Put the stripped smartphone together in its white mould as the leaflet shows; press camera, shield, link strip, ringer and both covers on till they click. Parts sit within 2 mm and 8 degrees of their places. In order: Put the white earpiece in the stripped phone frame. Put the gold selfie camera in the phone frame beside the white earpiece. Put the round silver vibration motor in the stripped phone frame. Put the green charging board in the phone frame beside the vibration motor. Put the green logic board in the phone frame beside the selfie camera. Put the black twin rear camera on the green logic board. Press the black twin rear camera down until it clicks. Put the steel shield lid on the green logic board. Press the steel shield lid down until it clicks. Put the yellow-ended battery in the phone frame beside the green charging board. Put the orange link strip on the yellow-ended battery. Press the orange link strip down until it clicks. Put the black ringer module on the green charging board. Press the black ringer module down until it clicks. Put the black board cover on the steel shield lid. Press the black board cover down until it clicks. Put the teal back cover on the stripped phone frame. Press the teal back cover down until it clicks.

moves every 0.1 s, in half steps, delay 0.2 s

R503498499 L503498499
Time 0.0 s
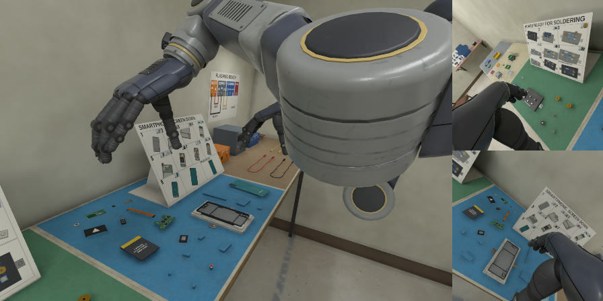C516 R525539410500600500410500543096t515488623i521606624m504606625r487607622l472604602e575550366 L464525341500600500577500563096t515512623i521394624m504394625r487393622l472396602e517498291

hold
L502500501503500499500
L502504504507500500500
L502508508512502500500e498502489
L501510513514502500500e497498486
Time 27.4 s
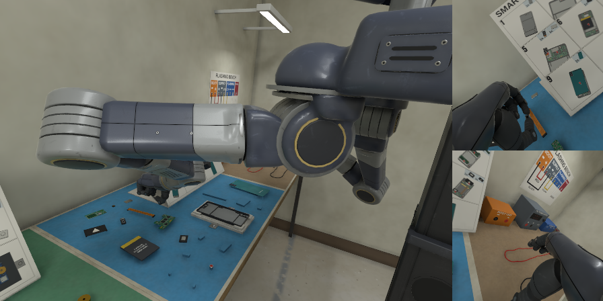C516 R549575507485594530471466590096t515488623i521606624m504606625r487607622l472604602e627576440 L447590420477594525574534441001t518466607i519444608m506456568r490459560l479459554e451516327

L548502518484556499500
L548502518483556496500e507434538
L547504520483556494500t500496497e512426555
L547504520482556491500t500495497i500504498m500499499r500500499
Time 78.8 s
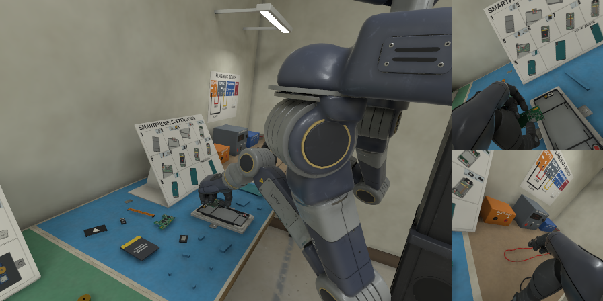C516 R549575507485594530471466590096t515488623i521606624m504606625r487607622l472604602e627576441 L497589414505596527589508456012t518473607i517435609m507456568r490459560l478460554e558582334

L548544502499500487500l500499499e511494476
L526530500499500494500t499499498i500504498e501498479
L510514499t499499499m500500501r500500501l500500501e493500489
L501504498r500501502
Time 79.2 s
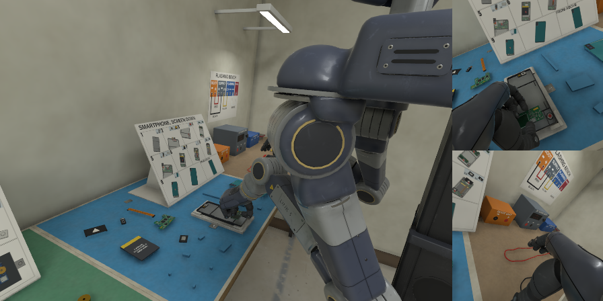C516 R549576507485594530471467590096t515488623i521606624m504606625r487607622l472604602e627576441 L513599416522594525590491456012t518472607i518435609m507456566r490458558l479459553e559581328

Lm500500502
hold
hold
hold
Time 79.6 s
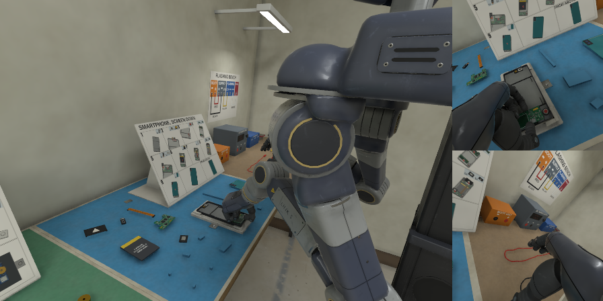C516 R549576507485594530471466590096t515488623i521606624m504606625r487607622l472604602e627576441 L515601416522594525589490456012t518473607i517435608m507456567r490459560l478459554e558581326

L499498497
L498498496
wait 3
L502500497501502498500
L502502497
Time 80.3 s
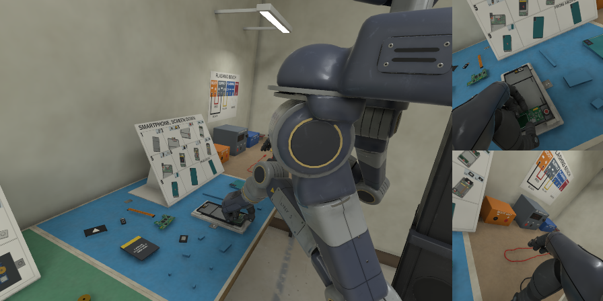C516 R549576507485594530471466590096t515488623i521606624m504606625r487607622l472604602e627576441 L514601416522594525589490456012t518473607i517435608m507456568r490459560l478459554e558581326

L501502498
L499502497
L499502497
hold
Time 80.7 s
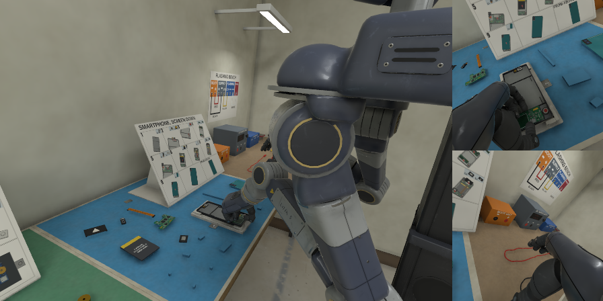C516 R549576507485594530471466590096t515488623i521606624m504606625r487607622l472604602e627576441 L515601416523594525589490455012t518473607i517435608m507456568r490459560l478459554e558581326

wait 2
Lt500499499i500502499
Lt500500499i500501500
Lt500502500i500498500
Lt500503501i500497500
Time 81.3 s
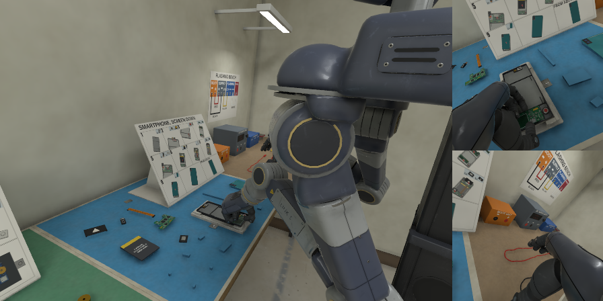C516 R549576507485594530471466590096t515488623i521606624m504606625r487607622l472604602e627576441 L515602416523594525589490455012t518473607i517435608m507456568r490459560l478459554e558581326

Lt499505501i499494500
Lt499502500m500500503r500500502l500501502
Li499497499m500501505l500501504
Li500499499
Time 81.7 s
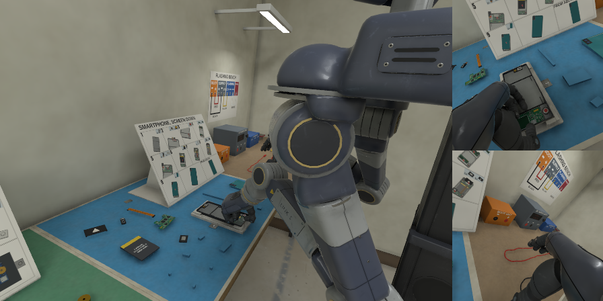C516 R549576507485594530471466590096t515488623i521606624m504606625r487607622l472604602e627576441 L515602416523594525589490455017t518476607i517432609m507456568r490459560l478459554e558581326

L500498496i500500499m500500503r500500502l501501503
L500492496r500500502l501500502
L505482496r500500502
L511468493m500500501r500500502l500500501
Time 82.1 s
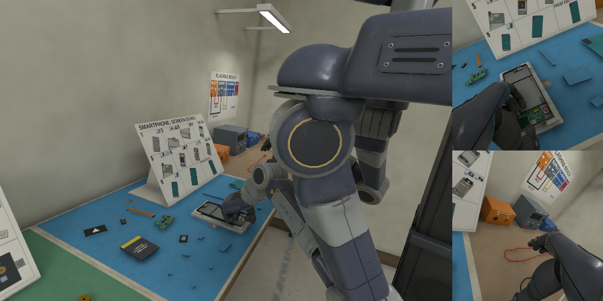C516 R549576507485594530471466590096t515488623i521606624m504606625r487607622l472604602e627576441 L515602416523594525589490455019t517477607i517429608m507457573r490459562l478461558e559581326

L513468491
L506484494r500501501
Lr500501501
hold
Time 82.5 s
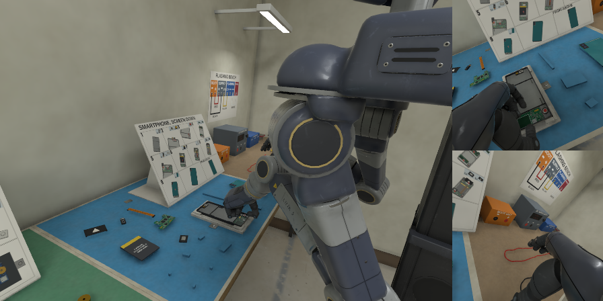C516 R549576507485594530471466590096t515488623i521606624m504606625r487607622l472604602e627576441 L516596415523594525589490456019t517476607i517430607m507456574r490459565l479461560e558581327

hold
L498490489502500504500t500504499i500496500
L494480475504498509500
L502478452504494519500
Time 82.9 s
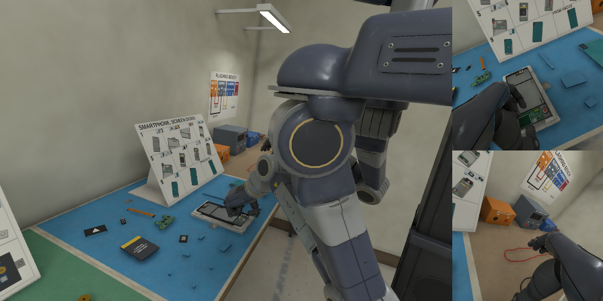C516 R549576507485594530471466590096t515488623i521606624m504606625r487607622l472604602e627576441 L516596415523594525589490455019t517477607i517429607m507456574r490460566l478461560e558581327

L502480430503492528500
L480484419500490533500
L450490426497488534500
L418498462499488521500
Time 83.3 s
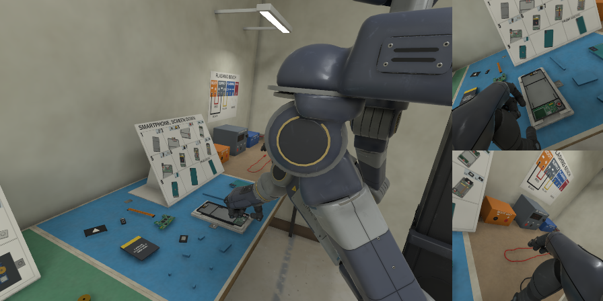C516 R549575507484594530471466590096t515488623i521606624m504606625r487607622l472604602e627576441 L515591404506596528591506459024t517480606i517426607m507456574r490460566l478461560e564575313

L394504499502492504500
L383508523505496492500
L386510534510498485500
L388512538513498482500
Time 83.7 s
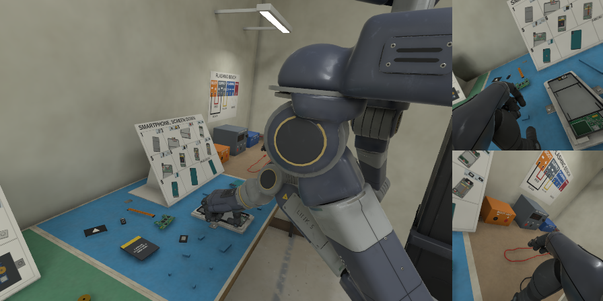C516 R549575507484594530471466590096t515488623i521606624m504606625r487607622l472604602e627576441 L495591398494596529593516466024t517480606i517426607m507456574r490460566l478461560e564573309

L394514537516500479500
L404516532516502479500
L419518527513502482500
L443520518510500488500
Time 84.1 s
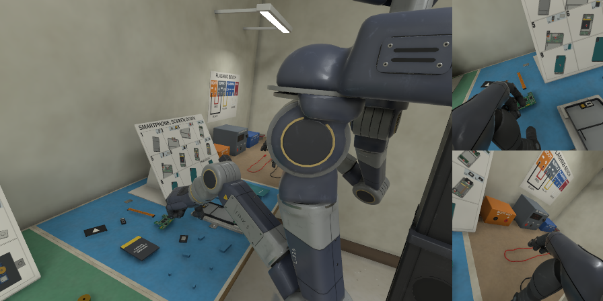C516 R549576507485594530471466590096t515488623i521606624m504606625r487607622l472604602e627576441 L471594407508592538594506467024t517480606i517426607m507456574r490460566l478461560e541587327

L465518511506500494500
L486510503
L498502499
hold
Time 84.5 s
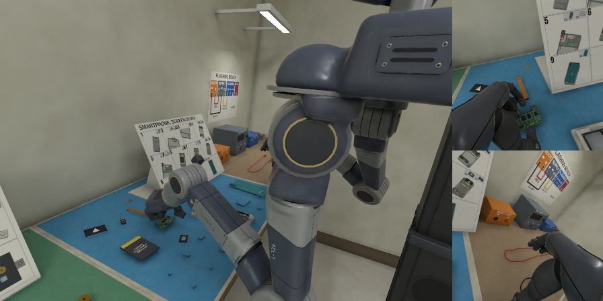C516 R549575507485594530471466590096t515488623i521606624m504606625r487607622l472604602e627576441 L460598411515589543594500467024t517480606i517426607m507456574r490460566l478461560e528589332

hold
L500500500501500498500
hold
L497510498
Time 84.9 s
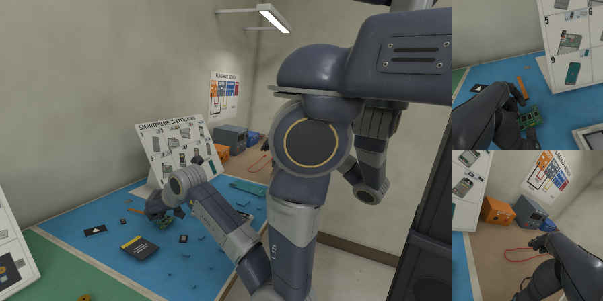C516 R549575507485594530471466590096t515488623i521606624m504606625r487607622l472604602e627576441 L460598411515589544594500467024t517480606i517426607m507456574r490460566l478461560e528589332

L491530499
L488536500
L493524500
L498510499
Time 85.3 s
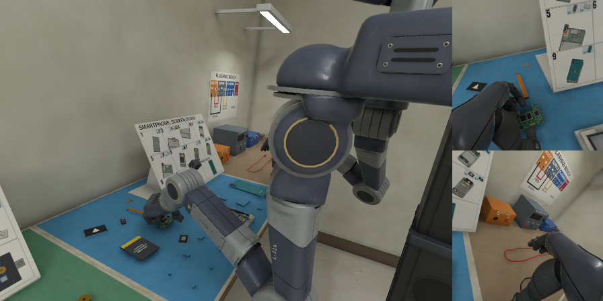C516 R549575507485594530471466590096t515488623i521606624m504606625r487607622l472604602e627576441 L459602411516589544594499467024t517480606i517426607m507456574r490460566l478461560e528589332

hold
hold
hold
Lt500496500i500505500
hold
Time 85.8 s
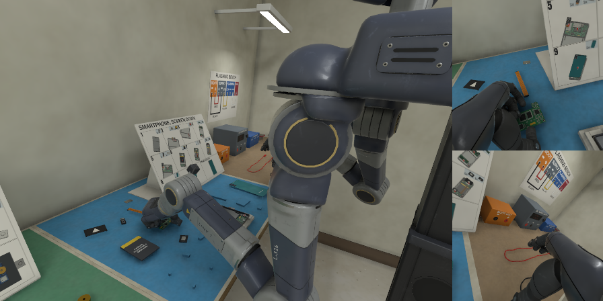C516 R549575507485594530471466590096t515488623i521606624m504606625r487607622l472604602e627576441 L458605412516589544594500467024t517480606i517426607m507456574r490460566l478461560e529589331

Li500505500
Li500505500
Lt500498500i500505500
Lt501497500i501505500
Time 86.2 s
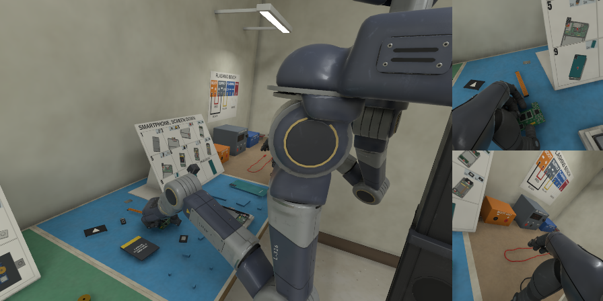C516 R549575507485594530471466590096t515488623i521606624m504606625r487607622l472604602e627576441 L458605412516589544594500467018t517477606i517431607m507456574r490460566l478461560e529589331

Lt501497500i501505500
Lt501497500i501505500
Lt500496500i500505500
Li500505500
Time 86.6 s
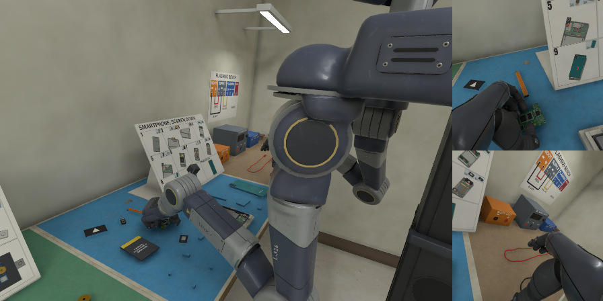C516 R549575507485594530471466590096t515488623i521606624m504606625r487607622l472604602e627576441 L458605412516589544594500467012t518473606i518437608m507456574r490460566l478461560e529589331

Lt500496500i501505500
Lt500496500i501505500
Lt500496500i501505500
Lt500496500i500505500
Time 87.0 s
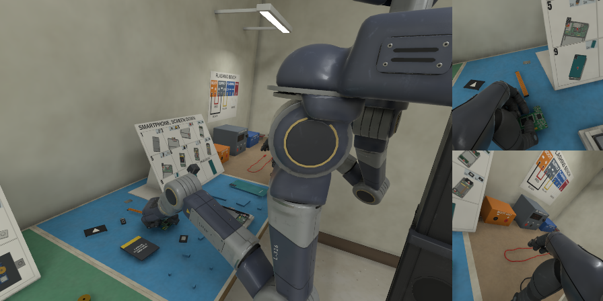C516 R549575507485594530471466590096t515488623i521606624m504606625r487607622l472604602e627576441 L458605412516589544594500467004t518469606i519443608m507456574r490460566l478461560e529589331

Lt500496500
Lt500496500
Lt500496500
hold
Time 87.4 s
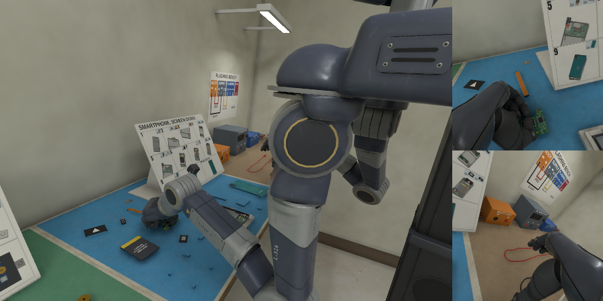C516 R549575507485594530471466590096t515488623i521606624m504606625r487607622l472604602e627576441 L458605412516589544594500467000t518464606i519448608m507456574r490460566l478461560e529589331

Lt500496500
Lt500496500
L501498498t500496500
L501496498t500499499i501503498l500500499
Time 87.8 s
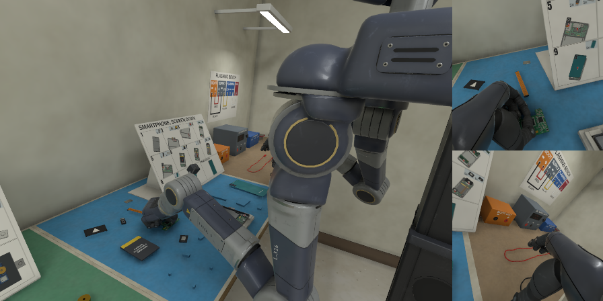C516 R549575507485594530471466590096t515488623i521606624m504606625r487607622l472604602e627576441 L458604412516589544594500467000t518461606i519448608m507456574r490460566l478461560e529589331

L501490498t500497498i501505497m500500497r500500497l501500497
L501480498
L501480498t500498499i500503499m500500497r500500497
Lm500500497r500500497l500499498
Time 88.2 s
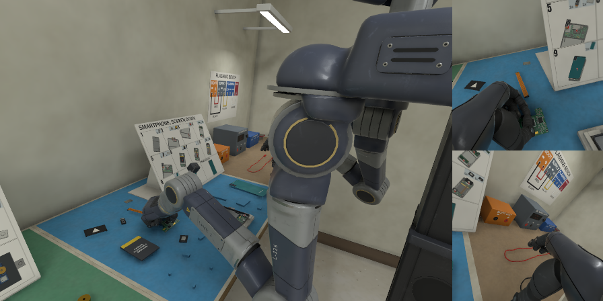C516 R549575507485594530471466590096t515488623i521606624m504606625r487607622l472604602e627576441 L458603412516589544594500467000t517460606i519449608m507456573r490460564l479461558e529589331

Lm500500497r500499498
L499498497t501499499
Li501502498r500499499l500500499
Lt500501499i500499499
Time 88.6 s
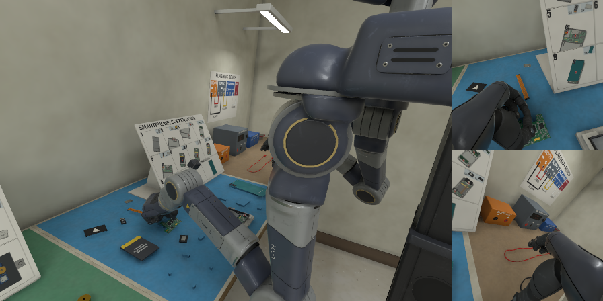C516 R549575507485594530471466590096t515488623i521606624m504606625r487607622l472604602e627576441 L458601412516589544594500467000t517460606i519449608m507456569r490459561l479460555e528589332

L501498498t499508501i499490500m499500502r500500502l500500502
L501496498t499515500i497480501m499500505r499500503l500501504
L504494498t499519501i497479500m500500502r499500503
L505492496i498485500m500500502r500500502
L507492497m500500502r500500502l501500501
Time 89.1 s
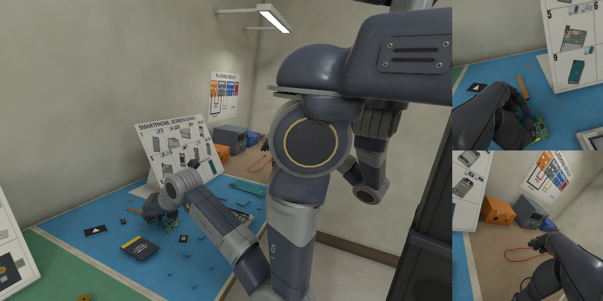C516 R549575507485594530471466590096t515488623i521606624m504606625r487607622l472604602e627576441 L458601412515589544594500467005t517468607i518439608m506456571r490459563l478460557e527589332

L507492497499500502500t500502500i500499500
L507492497t500500499r500501501
L506492494
L506494494
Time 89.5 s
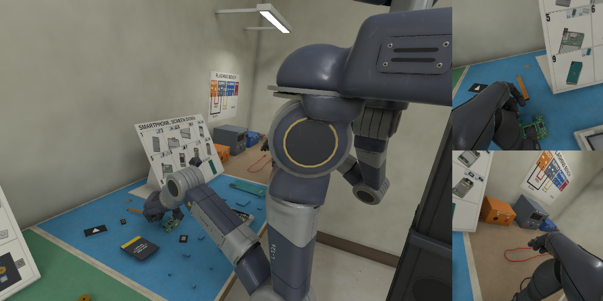C516 R549575507485594530471466590096t515488623i521606624m504606625r487607622l472604602e627576441 L459599411515589543594500467025t517481607i516425608m506456574r490459565l479461559e528589332

L505496496501500498500
hold
L501500498
hold
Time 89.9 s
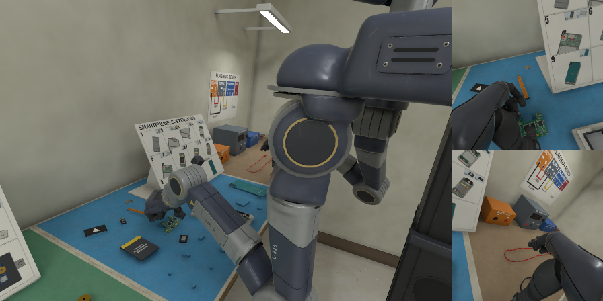C516 R549575507485594530471466590096t515488623i521606624m504606625r487607622l472604602e627576441 L460598411515589544594500467024t517481606i516426608m506456574r490460566l479461559e528589331

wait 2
L502498497499500502500t500496500i500505499
L502498497498500503500
L504500498494500506500i500505500
L504504498492500509500i500505500
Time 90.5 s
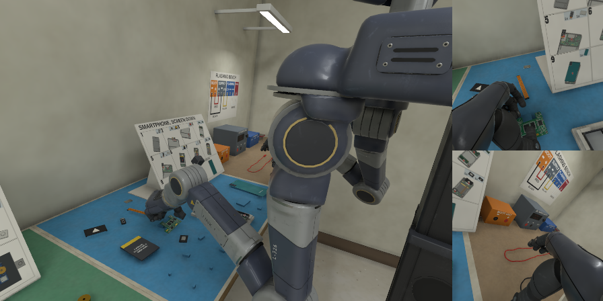C516 R549575507485594530471466590096t515488623i521606624m504606625r487607622l472604602e627576441 L461598411515589543594500467022t517479606i517428608m506456574r490460566l479461559e529589331

L505506496489500510500t500497500
L505506496489498510500i501505500
L505508496489498510500t501497500i501505500
L505508496488500511500t501497500i501505500
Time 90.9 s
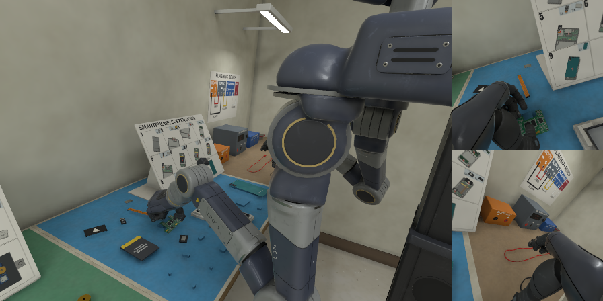C516 R549575507485594530471466590096t515488623i521606624m504606625r487607622l472604602e627576441 L461599410509593537594504467015t517475606i517434608m506456574r490460566l479461559e529589331

L505508496489500510500t501497500i501505500
L504508498492500509500t500496500i500505500
L504508498494500506500t500496500i500505500
L504506498496500502500t500496500i500505500
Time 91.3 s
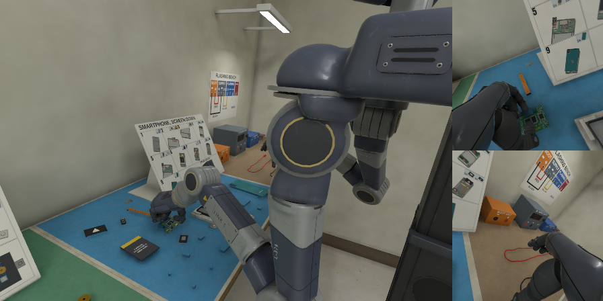C516 R549575507485594530471466590096t515488623i521606624m504606625r487607622l472604602e627576441 L462601409501596529594509467008t518471606i519440608m506456574r490460566l479461559e530589330

L502504497t500496500i501505500
Lt500496500i501505500
Lt500496500i500505500
Lt500496500i500503500
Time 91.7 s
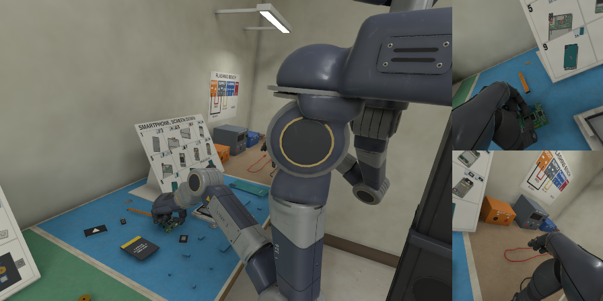C516 R549575507485594530471466590096t515488623i521606624m504606625r487607622l472604602e627576441 L462603409500596527594510467001t517467606i519445608m506456574r490460566l479461559e531589330

L499500497t500497500
L499506497t500497500
L501514498t500496500
L501512498t500495500
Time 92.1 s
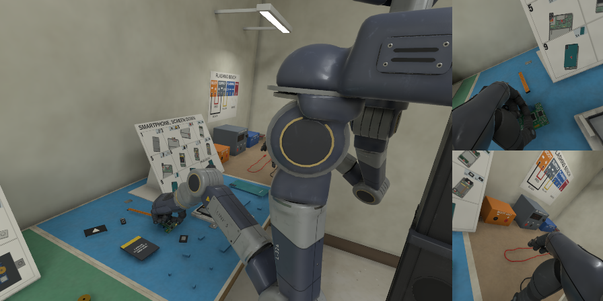C516 R549575507485594530471466590096t515488623i521606624m504606625r487607622l472604602e627576441 L462603409500596527594510467000t518462607i519449608m506457574r490460566l479461559e531589330

L501506498t500498498i500502498
L507502500t501497497i501504497m500500497r500500497l500500498
L513502501t501498498i501503498l500500497
L517502504m500500497r500500497
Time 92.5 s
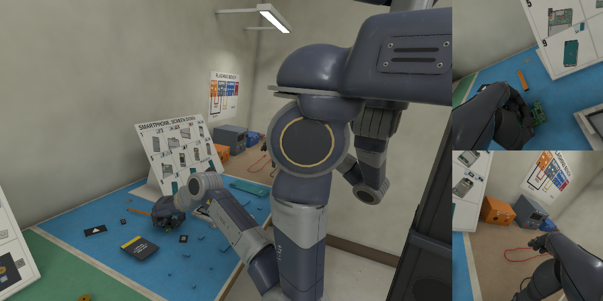C516 R549575507485594530471466590096t515488623i521606624m504606625r487607622l472604602e627576441 L462605409499596527594510467000t517460606i519448608m506457574r490460566l479461559e533588330

L518502502t500498499m500500497r500499498l500499498
L518504502r500499498
L517506504m500500498l500499499
L517504504r500499499
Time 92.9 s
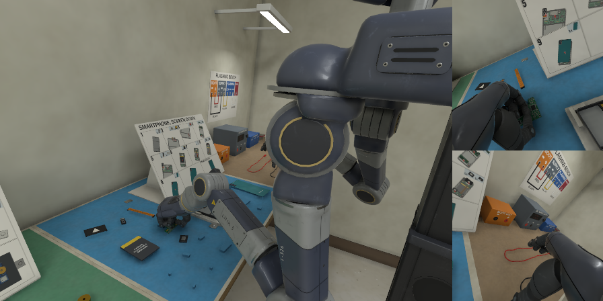C516 R549575507485594530471466590096t515488623i521606624m504606625r487607622l472604602e627576441 L466606410500596527594510467000t518460606i520449607m506456570r490460562l479460556e534588329

L518502502500500500500
L518502502i500502499
L518500502
L518498502t500499499
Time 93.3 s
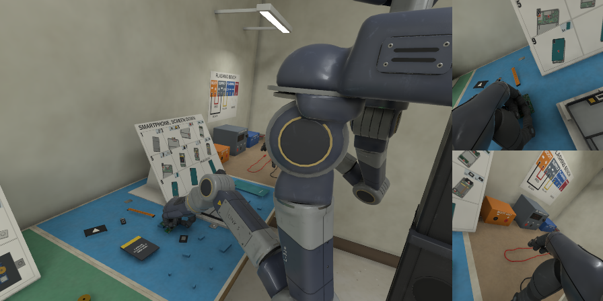C516 R549576507485594530471466590096t515488623i521606624m504606625r487607622l472604602e627576441 L469606411499596527594510467000t518460606i520449607m506456568r490459561l478460555e536588328

L515498502
L509500501
L503498499
L497492498
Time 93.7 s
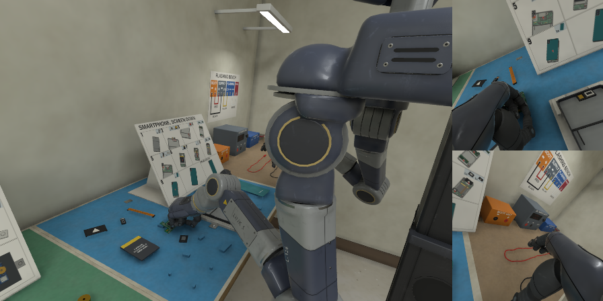C516 R549575507485594530471466590096t515488623i521606624m504606625r487607622l472604602e627576441 L473606412499596527594510467000t517461606i519449607m506456568r490459561l478460555e538587327

L496482495
L505468492
L515460491
L511472493
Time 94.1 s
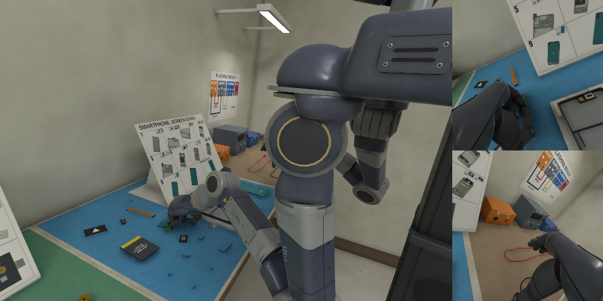C516 R549576507485594530471466590096t515488623i521606624m504606625r487607622l472604602e627576441 L473604411499596527594510467000t517461606i519449607m506456568r490459561l478460555e537588327

hold
L501500498
hold
hold
hold
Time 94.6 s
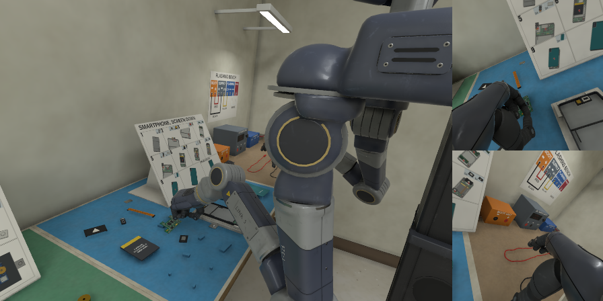C516 R549575507485594530471466590096t515488623i521606624m504606625r487607622l472604602e627576441 L475599411499596527594510467000t517461606i519449607m506456568r490459561l478460555e536588327

L498492499t501500500i500499500
L492486497503500502500t500507501i499490501m500500502r500500502l500500501
L482486495509502501500t499515501i498481501r500501504l500500502
L473492495514504500500t499517501i497480500m500500502r500501505
L467502493519506500500m500500505r500501503l500500502
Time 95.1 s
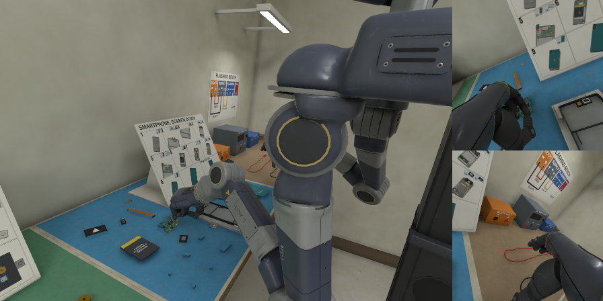C516 R549575507485594530471466590096t515488623i521606624m504606625r487607622l472604602e627576441 L474598411499596528594511467000t518462606i519447608m506456569r490459561l478460555e535588327

L465512492523508498500r500500502
L469520492521506497500i500499500m500500503
L477524492517504496500
L485522493511502498500l501501501
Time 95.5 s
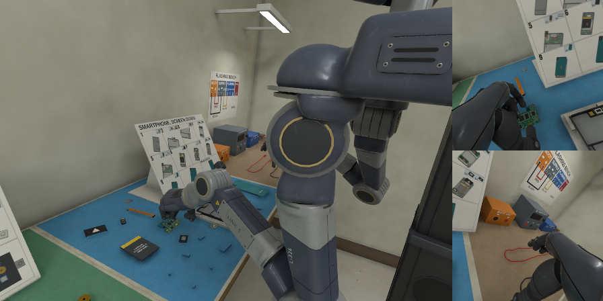C516 R549575507485594530471466590096t515488623i521606624m504606625r487607622l472604602e627576441 L467598410501592540592514464022t517478607i516427608m506457574r490460566l478460558e540587328

L490516496506500499500
L497510498
hold
hold
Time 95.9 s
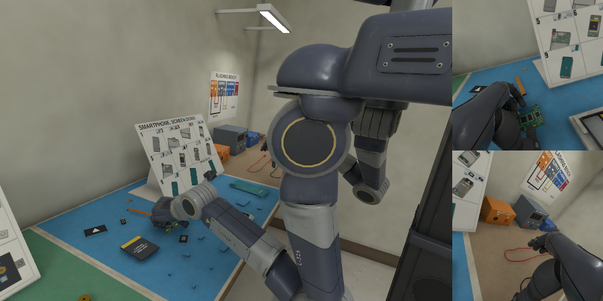C516 R549575507485594530471466590096t515488623i521606624m504606625r487607622l472604602e627576441 L463603410504588548592515464022t517479607i517427608m506457574r490460566l479461559e542587328

hold
L503506499
L503512499
L503512499
L502510497
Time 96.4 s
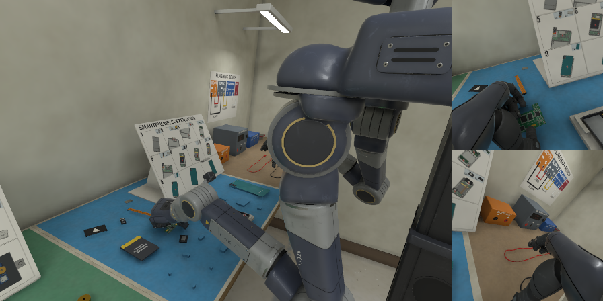C516 R549575507485594530471466590096t515488623i521606624m504606625r487607622l472604602e627576441 L463604410504588548592515464022t517479607i517427608m506457574r490460566l479461559e543587328

L503506495
L507504497t499500500
L509504496
L510504495i500501500
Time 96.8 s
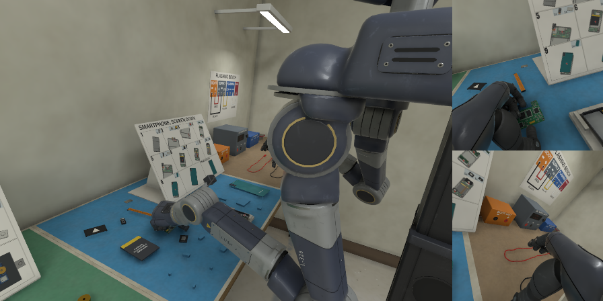C516 R549575507485594530471466590096t515488623i521606624m504606625r487607622l472604602e627576441 L464605410504588548592515464021t518478606i517427608m506457574r490460566l479461559e544586327

hold
Lt499502500
hold
hold
